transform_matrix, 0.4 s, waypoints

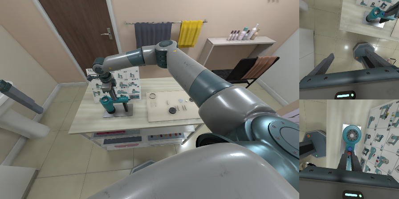R 643 19 1022, 0 0 -100, 94 -33 0, 15. L 463 330 1275, 0 0 -100, 0 -100 0, 128. Base. Head -24 52. Camera 125 -28 1583, 56 -25 -79, -40 -91 0
right matrix: 0.332 0.943 -0.001 0.643 0.943 -0.332 0.002 0.019 0.002 -0.002 -1.000 1.022; gripper: 0.015
left matrix: 1.000 0.001 -0.001 0.463 0.001 -1.000 -0.002 0.330 -0.001 0.002 -1.000 1.275; gripper: 0.128
base: 0.000 0.000 0.000
head: -0.416 0.905

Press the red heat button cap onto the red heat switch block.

right matrix: 0.332 0.943 -0.001 0.642 0.943 -0.332 0.003 0.018 0.002 -0.002 -1.000 1.014; gripper: 0.000
left matrix: 1.000 0.001 -0.001 0.463 0.001 -1.000 -0.001 0.330 -0.001 0.001 -1.000 1.275
